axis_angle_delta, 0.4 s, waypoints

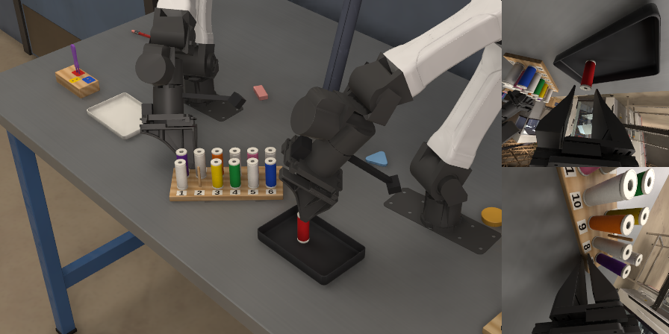R 245 -123 819, 43 40 -81, 60 54 59, 9. L 255 166 871, 32 -49 -81, 78 62 -7, 34. Camera 1056 846 1739, -57 -57 -60, -69 72 -3

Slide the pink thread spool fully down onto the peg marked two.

right position: 0.0 0.0 0.0; rotation: -0.59 0.70 -0.41 0.1; gripper: 0.9
left position: -1.1 -3.4 3.1; rotation: 0.71 -0.59 0.38 1.5; gripper: 3.1
